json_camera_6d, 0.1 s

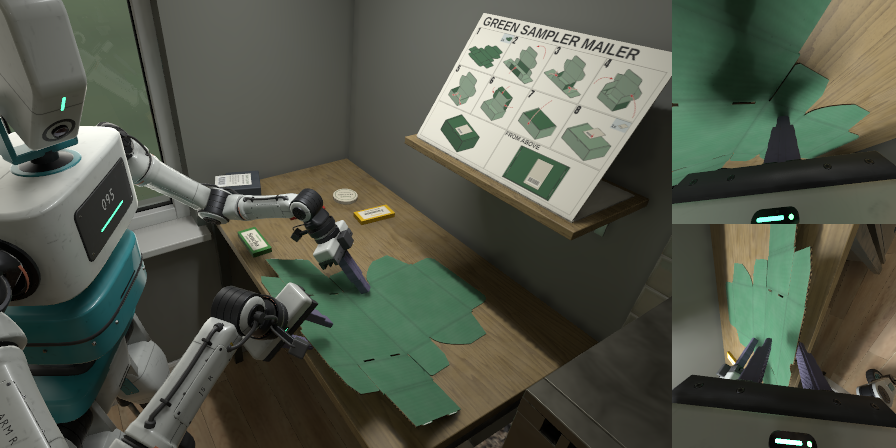R -38 210 868, 40 33 86, -65 76 1, 45. L 69 158 1118, 53 78 33, 29 -53 80, 0. Base. Camera 775, 2 -83 -56
{"right": {"position": [-0.038, 0.210, 0.868], "rotation": [0.650, 0.557, -0.517, -0.647, 0.762, 0.007], "gripper": 0.045}, "left": {"position": [0.069, 0.158, 1.118], "rotation": [-0.797, 0.330, 0.506, 0.287, -0.530, 0.798], "gripper": 0.000}, "base": [0.000, 0.000, 0.000]}

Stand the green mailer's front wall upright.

{"right": {"position": [-0.013, 0.179, 0.867], "rotation": [0.633, 0.568, -0.526, -0.688, 0.724, -0.047], "gripper": 0.011}, "left": {"position": [0.067, 0.164, 1.122], "rotation": [-0.805, 0.318, 0.501, 0.289, -0.527, 0.799], "gripper": 0.000}, "base": [0.000, 0.000, 0.000]}
